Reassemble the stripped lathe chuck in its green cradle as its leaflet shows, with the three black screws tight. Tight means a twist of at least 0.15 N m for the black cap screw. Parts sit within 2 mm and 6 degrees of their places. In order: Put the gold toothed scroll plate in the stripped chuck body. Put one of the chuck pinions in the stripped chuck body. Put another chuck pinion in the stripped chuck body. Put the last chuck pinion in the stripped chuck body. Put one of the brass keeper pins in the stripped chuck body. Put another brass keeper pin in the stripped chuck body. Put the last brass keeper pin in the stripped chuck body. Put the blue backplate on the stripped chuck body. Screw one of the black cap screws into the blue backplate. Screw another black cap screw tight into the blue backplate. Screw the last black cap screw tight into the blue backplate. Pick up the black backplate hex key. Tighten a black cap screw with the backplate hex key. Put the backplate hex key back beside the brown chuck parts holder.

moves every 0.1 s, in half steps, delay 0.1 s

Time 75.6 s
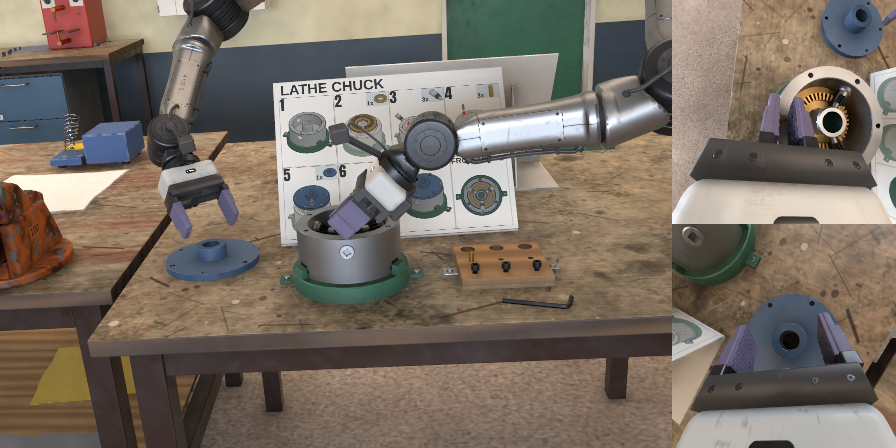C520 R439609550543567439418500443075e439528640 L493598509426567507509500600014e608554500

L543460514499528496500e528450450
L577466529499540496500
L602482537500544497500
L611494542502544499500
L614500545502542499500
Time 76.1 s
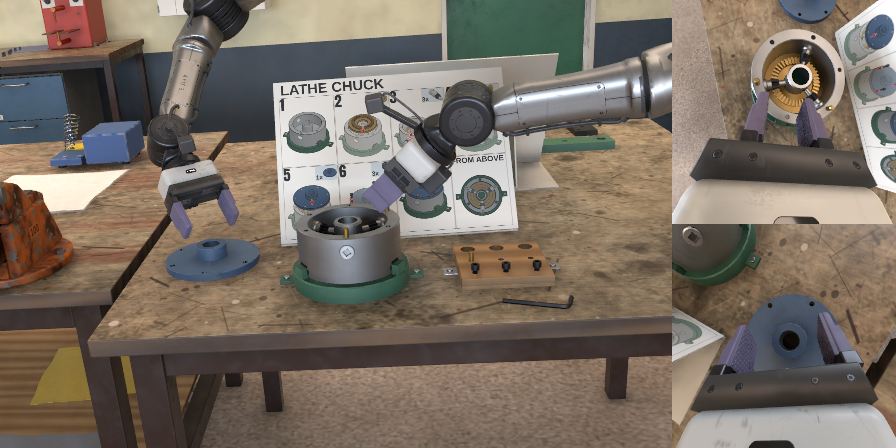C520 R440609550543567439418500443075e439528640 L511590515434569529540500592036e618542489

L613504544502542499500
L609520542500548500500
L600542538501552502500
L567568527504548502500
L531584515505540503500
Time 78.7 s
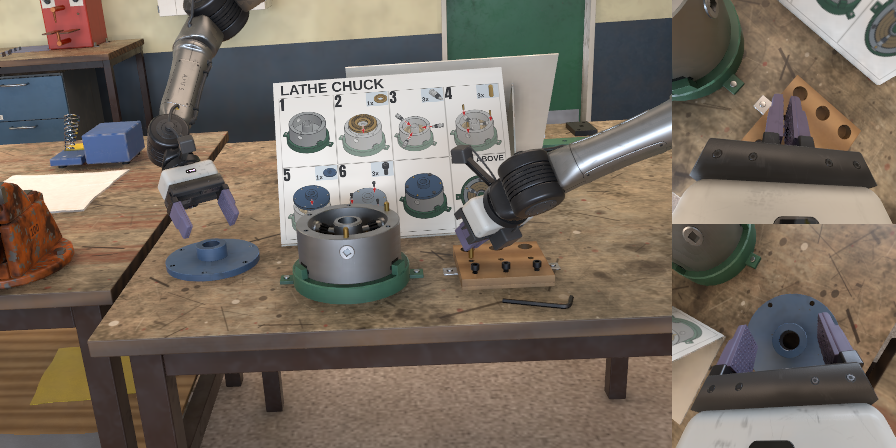C520 R439609550543567439418500443075e439528640 L542612527462566565587500550007e633545491

L492454499500492500500
L483436501499486498500e503464476
L471420503497478497500
L449416504499470498500
L427426509499466498500
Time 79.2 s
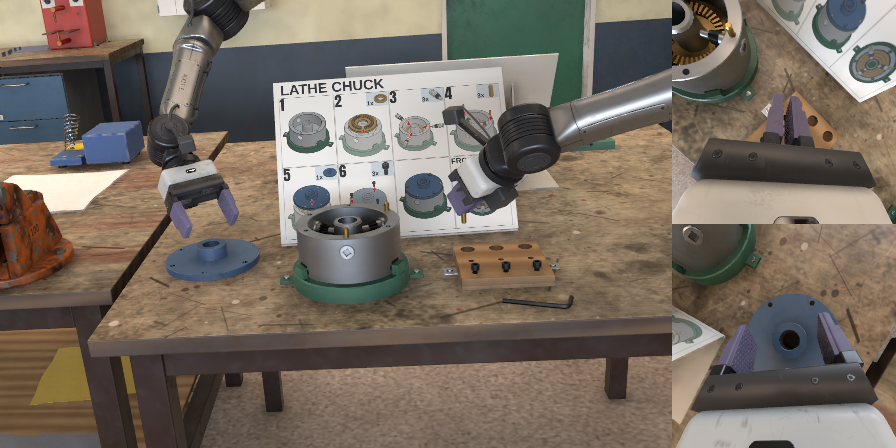C520 R439609550543567439418500443075e439527640 L538596528456568559580500560007e634537486

L405450515500466500500
L391478516501468502500
L385496516501468502500
L385502516500468500500
L385506516498468501500
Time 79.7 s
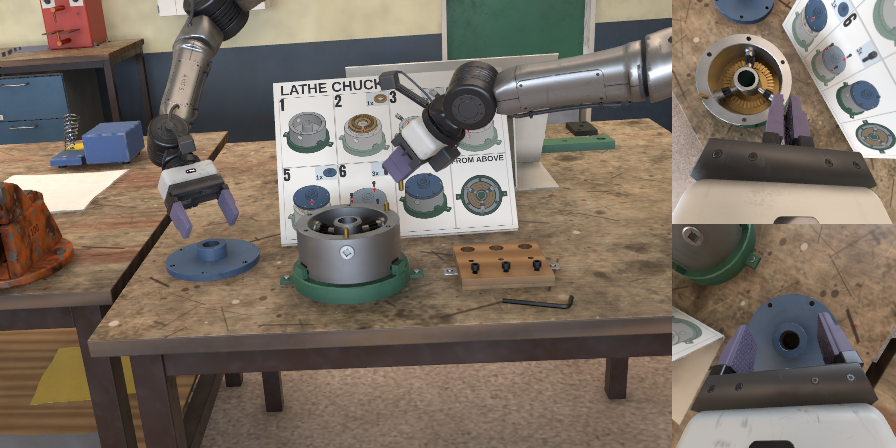C520 R439609550543567439418500443075e439528640 L512585531440568543559500581007e616538486

L388510516498468501500
L398520515501468502500
L412530511501472502500
L441536505501478502500
L466534503500486503500
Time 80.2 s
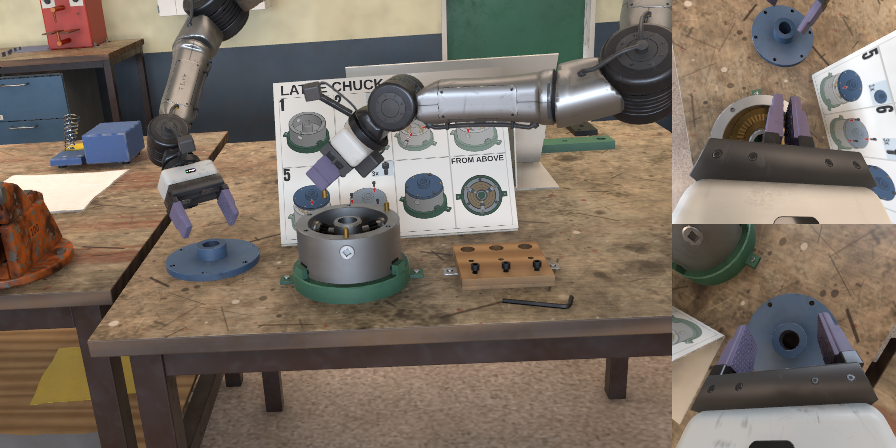C520 R439609550543567439418500443075e439528640 L483589536430567525534500594007e594550501

L488522502500494500500
hold
L500502497
hold
L500502500
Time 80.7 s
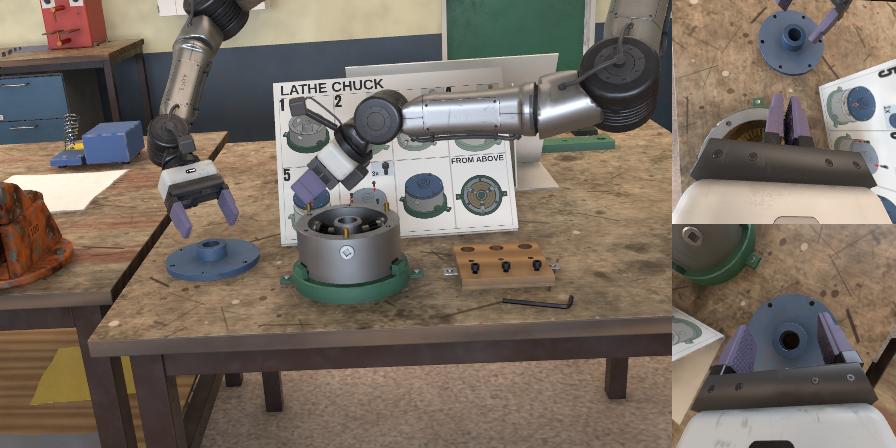C520 R439609550543567439418500443075e439528640 L479593536428566521528500596007e591553506

L501506502
L500510500
L500510500500498500500
L502510499
L502512499e499500498
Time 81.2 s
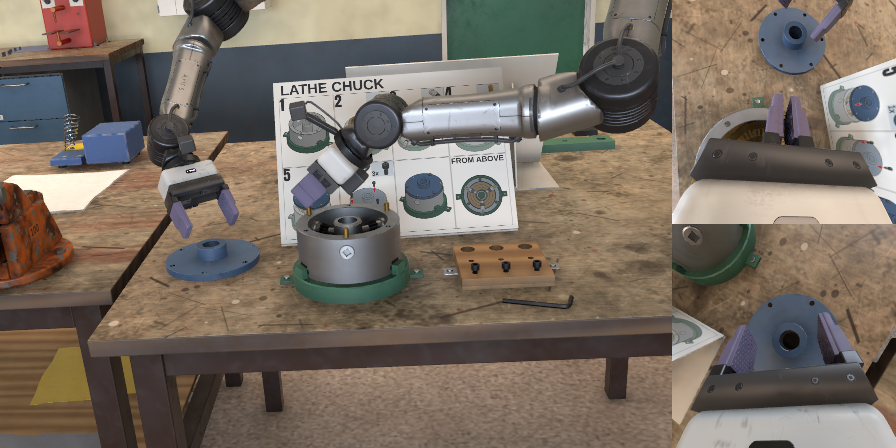C520 R439609550543567439418500443075e439528640 L479595536428566521527500596007e591554507

L500512500
L500510500
L500510500
hold
L502502499
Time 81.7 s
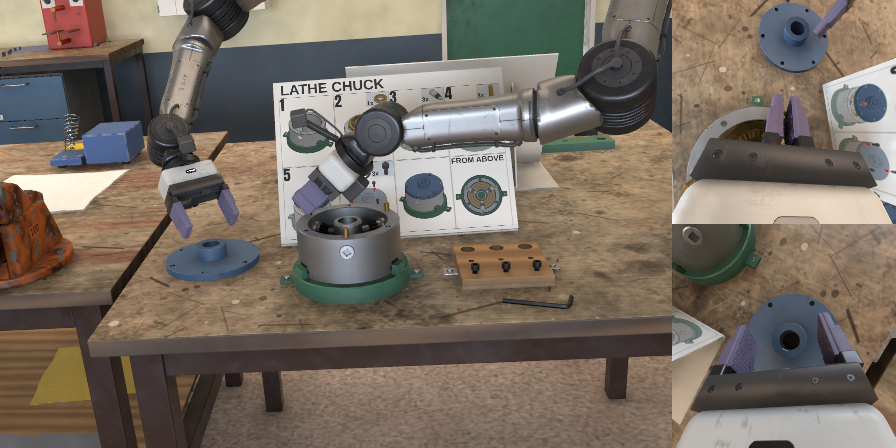C520 R439609550543567439418500443075e439528640 L479598536428566520527500596007e591554507

L502502499
hold
L500502500500500500510
L502502499500500500507
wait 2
L500502500
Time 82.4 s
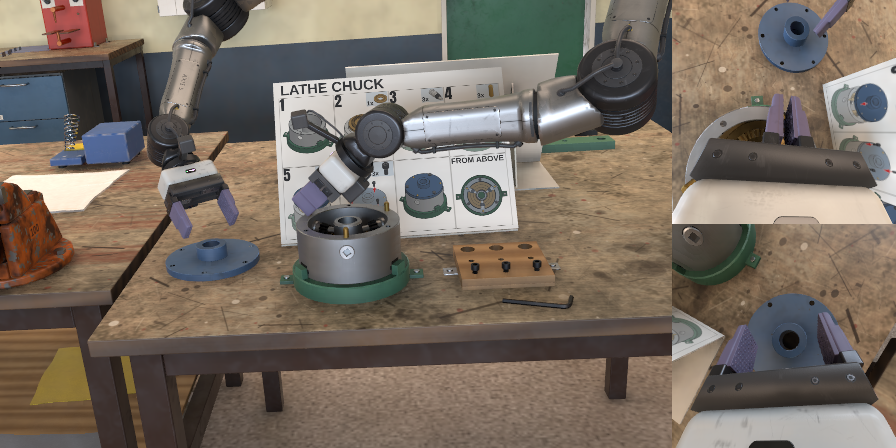C520 R439609550543567439418500443075e439528640 L479598536428566521527500596008e591554507

hold
R500502500500498500500 L500498500497502500522
R500508500500486500500e499504483 L503482500492506496500
R503516500500474500500 L510464497485514494500
R502522499500466500500 L541456486477526491500
